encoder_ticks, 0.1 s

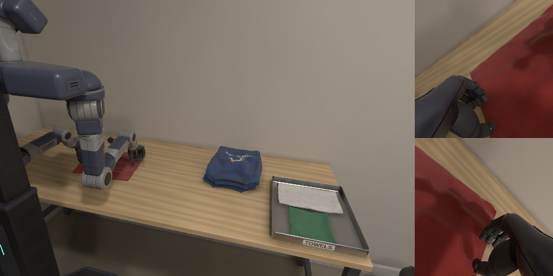R joints -29 9 22 89 0 -59 -6, 508 -120 30, 2 0 -100, 98 21 2, 36, tips 15 22 124, 21 72 126, 4 73 125, -13 73 122, -28 74 109. L joints 41 -7 -47 101 -18 -60 20, 445 170 30, 1 0 -100, -98 -21 -1, 36, tips 15 -22 124, 21 -72 125, 4 -72 125, -12 -73 122, -28 -75 109. Torso joints 680. Base. Camera -624 -799 734, 90 20 -40, 24 -97 4
1722,2149,2299,3055,2053,1380,1974,36,15,22,124,21,72,126,4,73,125,-13,73,122,-28,74,109,2514,1964,1511,3197,1848,1366,2276,36,15,-22,124,21,-72,125,4,-72,125,-12,-73,122,-28,-75,109,680,0,0,2048

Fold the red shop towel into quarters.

1721,2143,2298,3038,2054,1403,1977,36,15,22,124,21,72,126,4,73,125,-13,73,122,-28,75,109,2514,1959,1516,3179,1844,1390,2277,36,15,-21,124,21,-72,125,4,-72,125,-12,-73,122,-28,-75,109,680,0,0,2048
